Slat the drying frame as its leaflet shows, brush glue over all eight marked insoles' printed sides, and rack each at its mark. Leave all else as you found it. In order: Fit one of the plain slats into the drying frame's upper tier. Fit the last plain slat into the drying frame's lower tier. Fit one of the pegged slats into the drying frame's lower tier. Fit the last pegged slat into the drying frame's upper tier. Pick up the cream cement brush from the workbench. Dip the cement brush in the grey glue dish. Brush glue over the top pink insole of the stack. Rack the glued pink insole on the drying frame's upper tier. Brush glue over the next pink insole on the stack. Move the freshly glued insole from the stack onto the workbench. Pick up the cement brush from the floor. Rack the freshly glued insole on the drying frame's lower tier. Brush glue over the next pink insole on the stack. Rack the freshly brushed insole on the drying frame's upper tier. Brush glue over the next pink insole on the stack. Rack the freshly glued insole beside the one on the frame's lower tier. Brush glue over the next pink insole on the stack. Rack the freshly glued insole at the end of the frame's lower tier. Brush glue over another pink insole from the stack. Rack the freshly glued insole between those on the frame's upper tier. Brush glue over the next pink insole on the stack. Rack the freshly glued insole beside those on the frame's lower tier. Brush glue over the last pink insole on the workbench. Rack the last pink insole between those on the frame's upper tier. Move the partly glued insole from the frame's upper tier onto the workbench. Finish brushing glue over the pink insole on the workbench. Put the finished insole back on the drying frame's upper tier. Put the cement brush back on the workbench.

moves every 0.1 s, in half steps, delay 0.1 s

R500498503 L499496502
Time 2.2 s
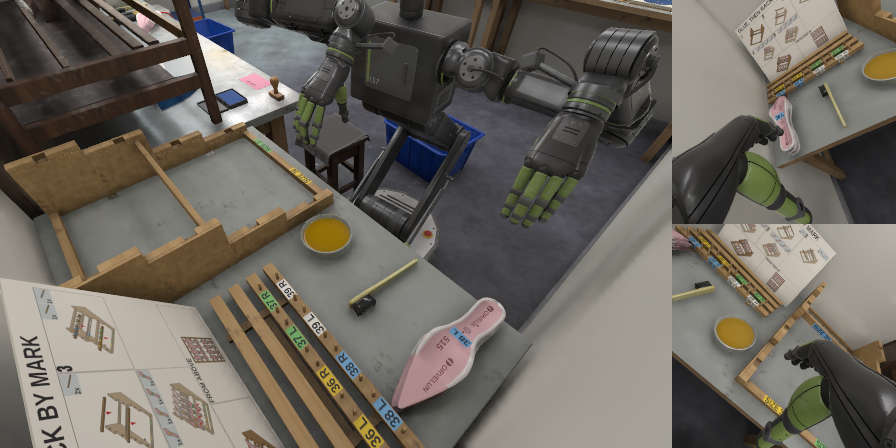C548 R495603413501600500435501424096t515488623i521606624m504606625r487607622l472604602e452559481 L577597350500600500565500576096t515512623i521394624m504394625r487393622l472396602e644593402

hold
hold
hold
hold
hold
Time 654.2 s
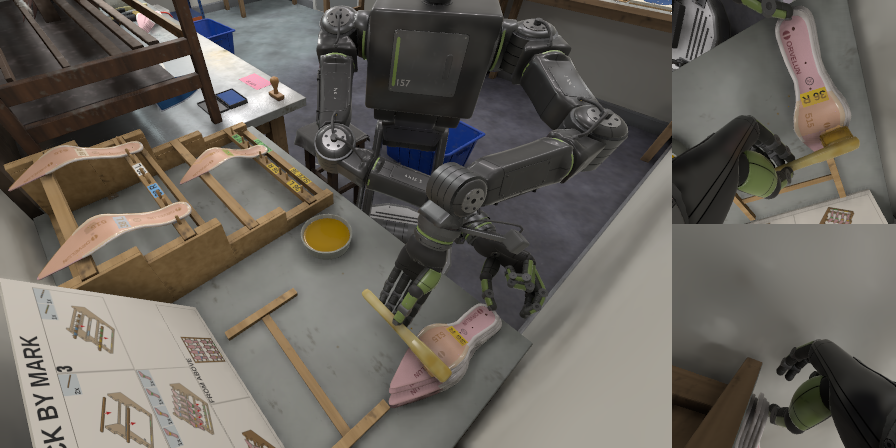C548 R575639321474527407595491471040t514519624i524574626m506574625r490540566l478539560e499611407 L524624308446542427478409465003t512461623i521445627m504442626r488442621l472435610e606582371

L490502518497500500500
L467508553493502496500
L455510570491504492500
L460506561491504492500
L489500512498500499500
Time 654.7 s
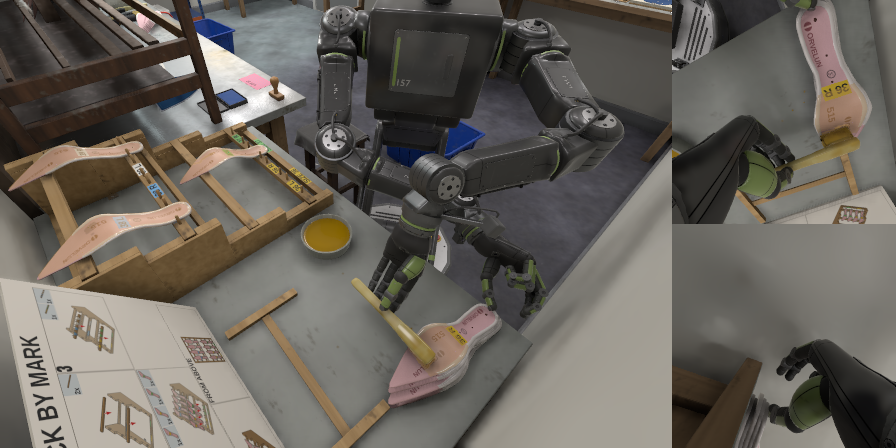C548 R575639321474527407595491471040t514520625i524574626m506574625r490540566l478539560e499611407 L516626319445539426473408471003t512461623i521445627m504442626r488442621l472435610e604583371

L523494459506498505500
Rt509498500 L541490432511496509500
L537488439508496509500
L505498488500500503500
L473508540494502495500
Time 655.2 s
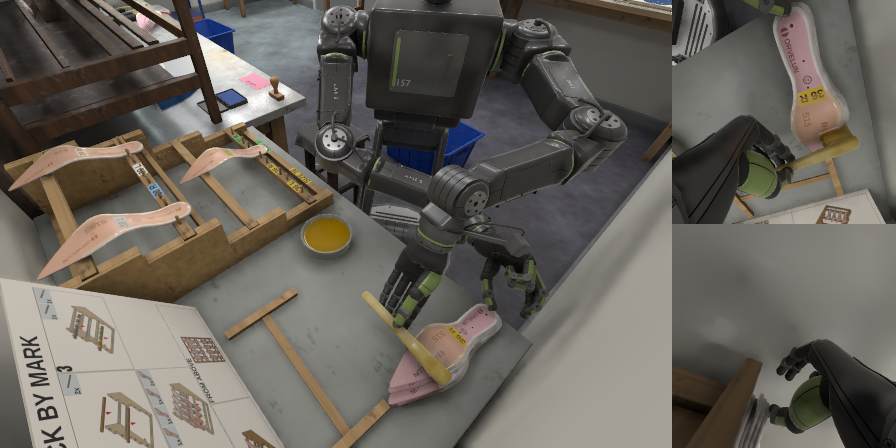C548 R575639321474527407595491470040t514519624i524574626m506574625r490540566l478539560e499611407 L522625308445540427479409466003t512461623i521445627m504442626r488442621l472435610e606583371

L456510568491504492500
L459508565491504492500
L473504540494502495500
L491500513
hold
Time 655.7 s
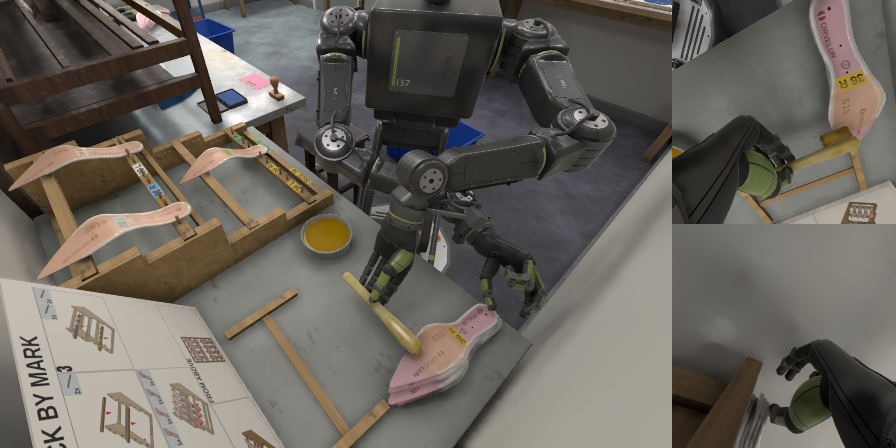C548 R575639321474527407595490471039t514520624i524574626m506574625r490540566l478539560e499611407 L514627320445539426473408472003t512461623i521445627m504442626r488442621l472435610e602583371

hold
Rt510498501 L507500474503498505500
L515502447504498511500
L518506436501498511500
L512508444498500509500
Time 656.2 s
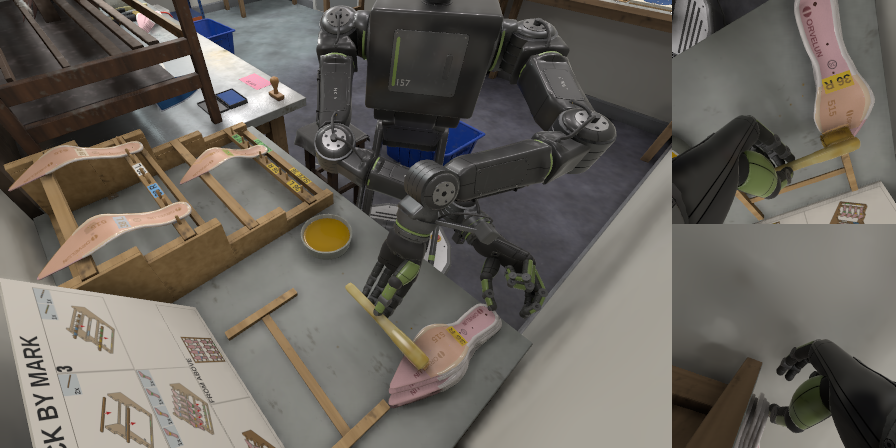C548 R575639321474527407595491471040t514520625i524574626m506574625r490540566l478539560e499611407 L517627311444536426479407470003t512461623i521445627m504442626r488441621l472435610e603585372

Rt510498500 L495506482499500504500
L479502521
L470500540499500502500e492494501
L471500539
L484498521
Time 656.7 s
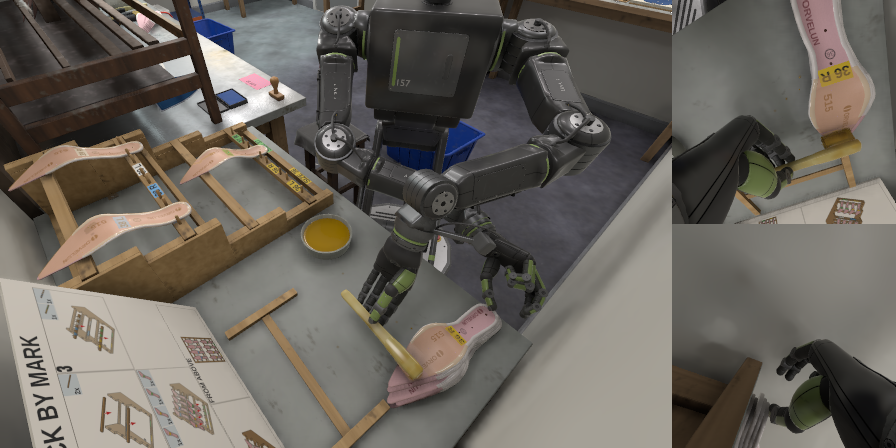C548 R575639321474527407595491470040t514520624i524574626m506574625r490540566l478539560e499611407 L512628314443534425481406472003t512461623i521445627m504442626r488441621l472435610e601585372

L500498500
L508498491
L508498491
L501498498
L493500508
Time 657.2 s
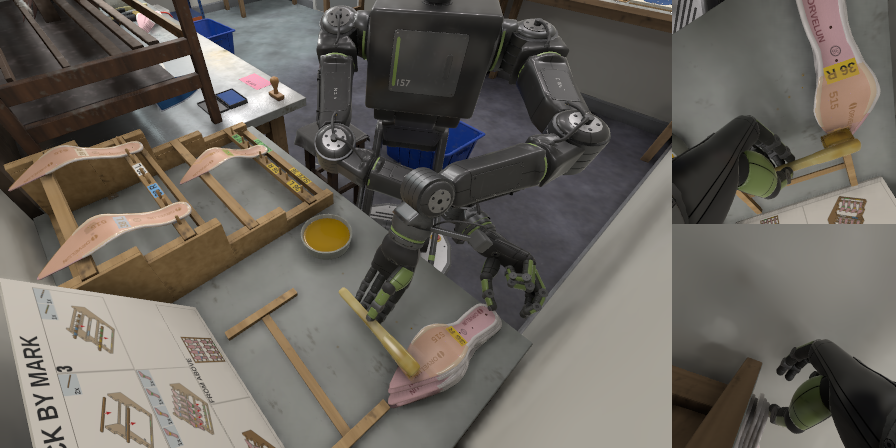C548 R575639321474527407595491471040t514519624i524574626m506574625r490540566l478539560e499611407 L513628313443534425481406472003t512461623i521445627m504442626r488441621l472435610e601585372

L491500513
L492500512
L499498504
L504498495
L508498491
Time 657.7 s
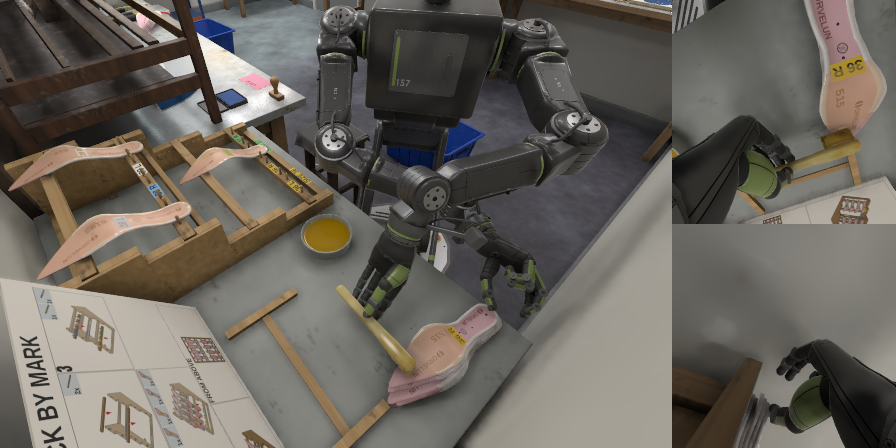C548 R575639321474527407595491471040t514520624i524574626m506574625r490540566l478539560e499611407 L512629314443534425481406472003t512461623i521445627m504442626r488441621l472435610e601585372

L508498491
Rt510497500 L501498498
L493498508
L491498513
L494498510
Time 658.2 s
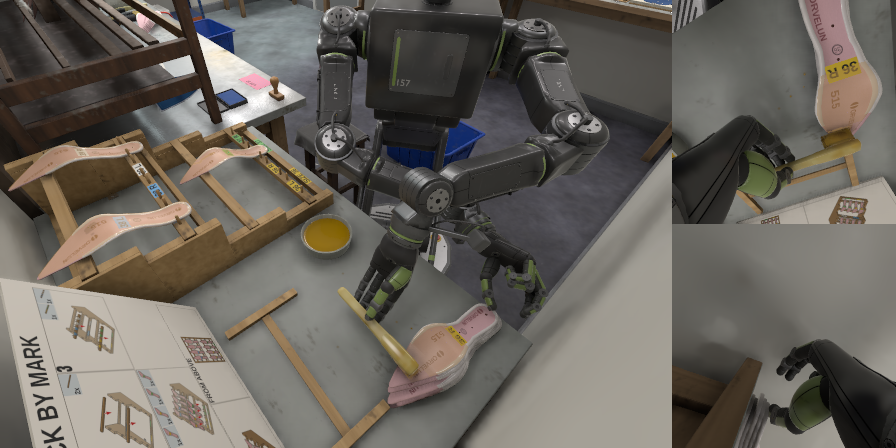C548 R575639321474527407595491471040t514519624i524574626m506574625r490540566l478539560e499611407 L512629314443534425481406472003t512461623i521445627m504442626r488441621l472435610e601585372

L505498491
L517498472
Rt510498501 L523500462
L519500466
L499502489
